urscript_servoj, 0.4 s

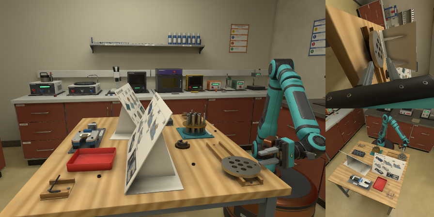R joints -87 8 119 85 -68 36, 306 661 895, 94 29 -16, 15 5 99, 33. Base. Camera 587 1414 1262, 15 -96 -23, -99 -15 0
servoj([-1.5122, 0.1376, 2.0691, 1.4850, -1.1890, 0.6245])
rq_move(179)
set_base([0.000, 0.000, 0.0000])

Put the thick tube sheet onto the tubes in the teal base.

servoj([-1.4983, 0.1582, 2.0777, 1.4306, -1.2045, 0.6683])
set_base([0.000, 0.000, -0.0001])
